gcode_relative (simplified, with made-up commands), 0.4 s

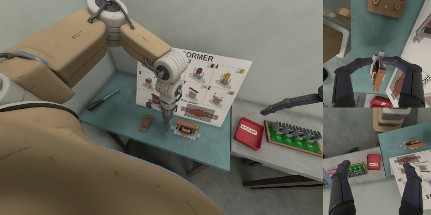R 381 -169 1226, 0 0 -100, 0 100 0, 126, tips 0 -74 146, 0 74 147. L 319 170 991, 1 -1 -100, 88 47 0, 20, tips 0 20 129, 0 -17 129. Base. Head 34 55. Camera 77 40 1499, 48 32 -82, 55 -83 0

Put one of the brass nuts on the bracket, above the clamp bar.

T1 G91 G1 X0.0 Y0.4 Z0.0
T2 G91 G1 X-39.9 Y75.5 Z-19.8 A0.0 B-0.2 C11.0 S21.3
T2 M100 (thumb) 0.0 -2.3 0.4
T2 M100 (index) 0.0 -1.2 0.5
